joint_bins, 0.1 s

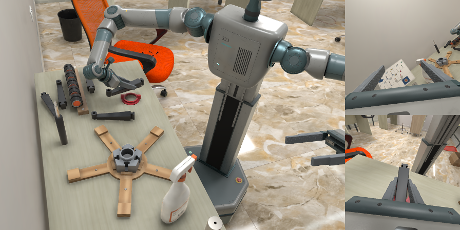R joints 52 76 -76 102 -66 106 -134, 285 -461 91, -74 28 -61, 36 93 0, 35. L joints 28 103 -34 115 17 30 -127, 562 404 466, 68 -73 -7, -69 -60 -41, 128. Torso joints 829. Base. Camera 1264 358 1092, -64 -35 -68, -56 82 9

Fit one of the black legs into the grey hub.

128 125 131 122 135 123 136 0 128 128 128 128 128 128 128 255 128 128 128 128
